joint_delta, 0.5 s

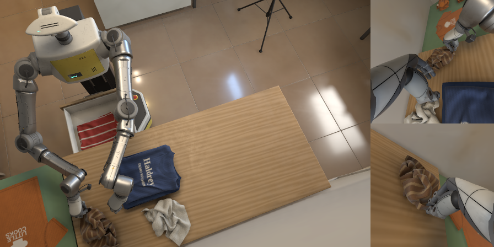R joints 45 33 -49 76 19 -69 68, 789 -255 855, 4 -1 -100, 95 -32 5, 0, tips 17 39 135, 24 52 135, 7 54 136, -12 51 131. L joints 86 9 -52 28 81 -71 -29, 824 -13 1032, -8 15 -99, -48 86 17, 44, tips 14 -20 134, 25 -81 135, 7 -81 135, -12 -82 132. Torso joints 775. Base. Camera 1023 256 2459, -31 12 -94, 34 94 0

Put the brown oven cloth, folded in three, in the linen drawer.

R516524506551526454499500t503527489i497487494m499492496r500500500 L501500500500500499500499t500500500i500500500m500500500r500500500 T499 B500500500
